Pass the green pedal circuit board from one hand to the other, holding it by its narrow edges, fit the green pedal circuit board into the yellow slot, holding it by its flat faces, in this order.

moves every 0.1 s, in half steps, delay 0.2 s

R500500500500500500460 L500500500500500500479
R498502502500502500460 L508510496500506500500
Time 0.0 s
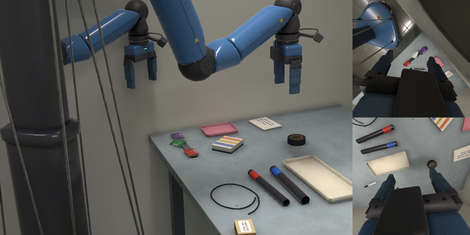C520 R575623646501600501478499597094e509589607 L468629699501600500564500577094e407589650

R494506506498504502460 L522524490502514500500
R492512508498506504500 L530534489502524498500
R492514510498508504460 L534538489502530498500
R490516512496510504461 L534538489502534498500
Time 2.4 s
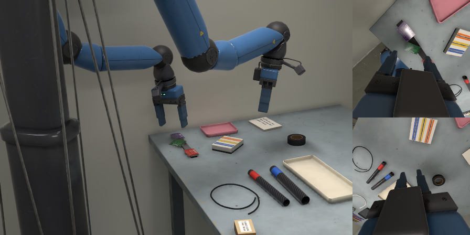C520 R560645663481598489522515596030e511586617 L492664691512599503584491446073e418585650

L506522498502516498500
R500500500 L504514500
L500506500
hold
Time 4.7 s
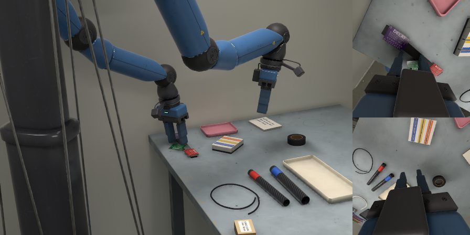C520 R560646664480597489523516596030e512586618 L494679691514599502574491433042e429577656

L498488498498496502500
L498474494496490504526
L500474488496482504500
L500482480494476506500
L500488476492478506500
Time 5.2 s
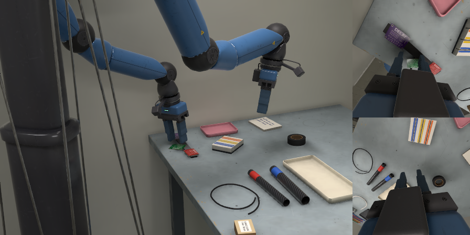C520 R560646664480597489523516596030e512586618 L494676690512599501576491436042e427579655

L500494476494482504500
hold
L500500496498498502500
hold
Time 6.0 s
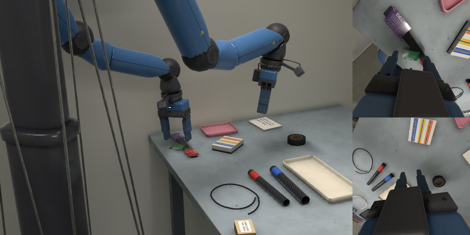C520 R560646664480597489523516596030e512586618 L494674685508600497586492450068e426579653

L500512496500500498492
L498524494500500496500
L500524496
L502518498
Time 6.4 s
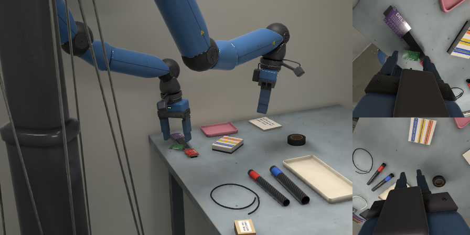C520 R560646664480597489523516596030e512586618 L494675685508600497586491450068e427579653

L502512498
L500508498
L500504500
hold
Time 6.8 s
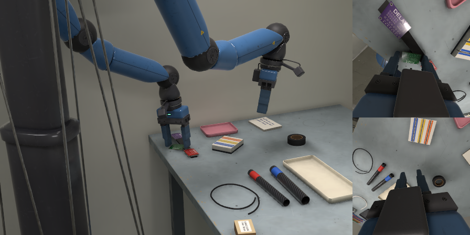C520 R560646664480597489523516596030e512586618 L494680684509600497586490450060e429577654

hold
hold
L498502500500500500484
hold
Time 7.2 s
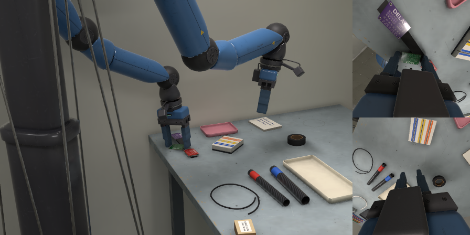C520 R560646664480597489523516596030e512586618 L494680684509600497586490450060e430577655

hold
L500504500
hold
hold
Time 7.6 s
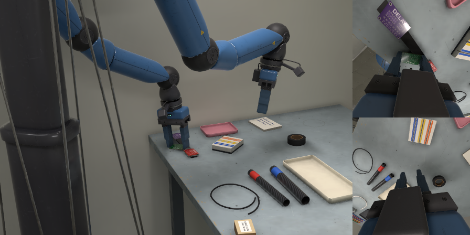C520 R560646664480597489523516596030e512586618 L494680684510600497586490450050e430576655

L498502500
hold
hold
hold
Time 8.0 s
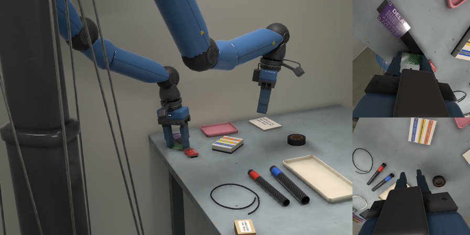C520 R560646664480597489523516596030e512586618 L494680684510599497586490450050e430577655

R484496508498504502486 L500486500504500498500
R466494519498506502500 L502470500508502494500
R451492527496510504500 L506464500514504488500
R439490531494516506500 L508466500520508484500
R433490537494522508500 L510468498526510483500
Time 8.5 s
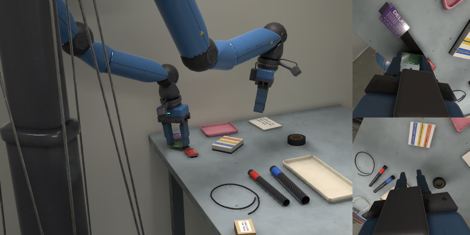C520 R556646666479597488525517595030e511586618 L495677684512599500586490450049e425581652

R433492539494526510500 L512472498528510481500
R439494537492528510500 L514474498528510479500
R447498533492528510500 L516476500528510479500
R453502529494528512500 L518478500528510479500
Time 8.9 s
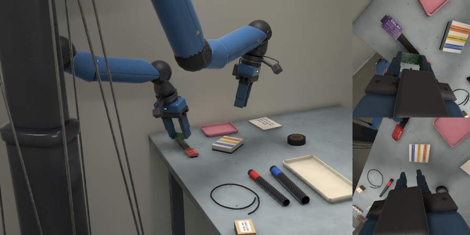C520 R542644674472595487538523589023e507587621 L497670684525595516581489442049e413588643

R456502523494528512500 L518480500528510479500
R458502517490526512500 L520480498528510481500
R460502513490526512500 L522478498528510481500
R462504509490526512500 L524478498528510479500
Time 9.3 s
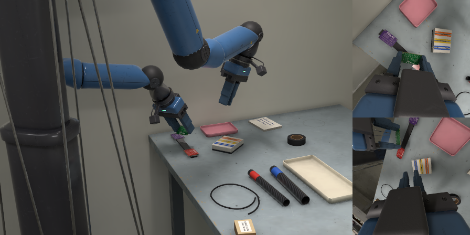C520 R531644681462592489555532577016e506586623 L501665684542585533574490434049e404591638

R462508505490524512500 L528478499528510479500
R468510505492522512500 L530480499524510482500
R474512505492518510500 L530480499522508484500
R478514506494512506500 L528482499518506486500
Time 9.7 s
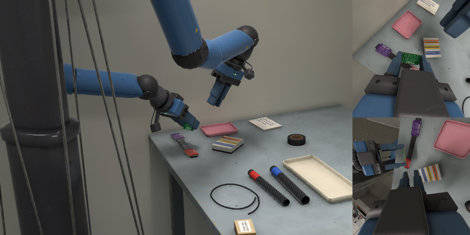C520 R523645683452587490565543562016e505586624 L506660684557568547567494426049e401592635

R482516502498508502500 L524486498512504490500
R490510500 L514492498
L504498498502502498500
hold
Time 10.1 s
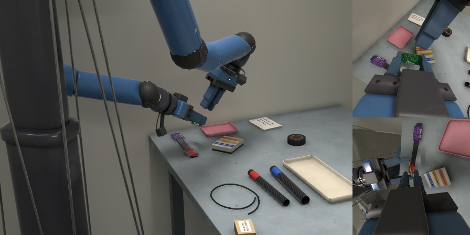C520 R517649684447584492569549553016e504586623 L513656683565555552563498423049e403592635

hold
R494510498
R488520496498502500500
R484524496
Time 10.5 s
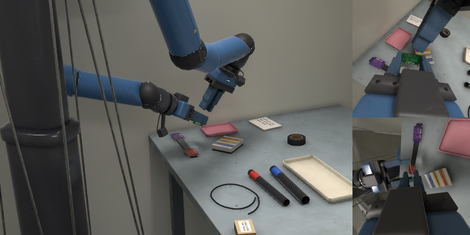C520 R517649684447584492569549553016e504586623 L513656683566554552563498422049e403592635

R484524498 L500498500
R486520498
R490514498
hold
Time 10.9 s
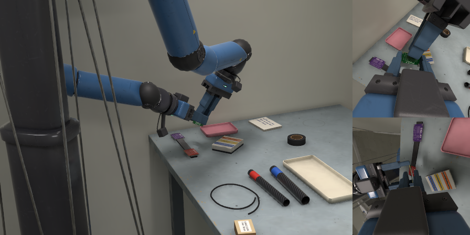C520 R514654683446584492570549552016e503587623 L513656683566554552563498422049e403592635

hold
R500500500500500500484
hold
hold
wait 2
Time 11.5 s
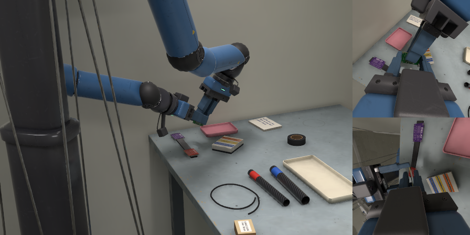C520 R513656683446584491569550552016e503587623 L513656683566554552563498422049e403592635

hold
hold
hold
L500500500500500500524
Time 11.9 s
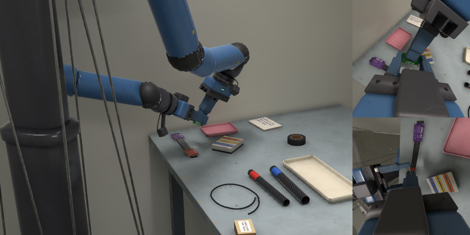C520 R513656683447584492570549552001e503587623 L513656683566554552563498422049e403592635

hold
hold
hold
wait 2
R506496498502498498500 L494494494498500502500
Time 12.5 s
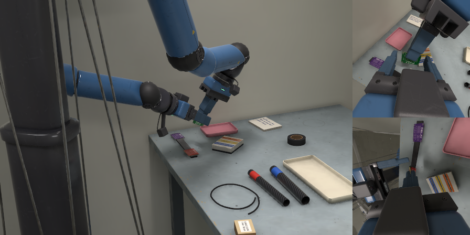C520 R513656683447584492570549552001e503587623 L513656683566554552563498422073e403592635

R516488498504496496500 L482488484
R524486496508494492500 L476486480494502506500
R530490495514490488500 L476492480486502514500
R534496495518486486500 L480496480482502520500
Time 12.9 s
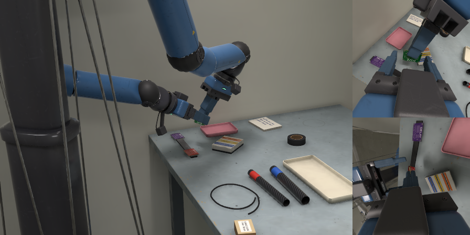C520 R515654683449585493569547555001e503587621 L510655681565556551563498422073e399593633

R538504495520484484500 L482500478480504524500
R538510493520484484500 L484502478475506526500
R538514493520484482500 L484504478476506524500
R536518493520482482500 L484508478478504524500
